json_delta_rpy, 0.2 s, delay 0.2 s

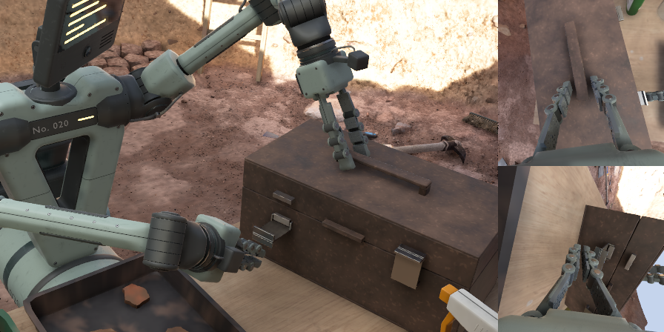R 631 87 64, -21 79 -57, -15 55 82, 5. L 638 279 202, 49 14 -86, 27 -96 0, 40. Camera 1253 -452 705, -67 55 -50, 61 79 6

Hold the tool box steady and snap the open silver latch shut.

{"right": {"position": {"x": 0.0, "y": 1.4, "z": 0.2}, "grip": 0.06}, "left": {"position": {"x": -0.1, "y": -0.5, "z": -4.2}, "grip": 0.00}}
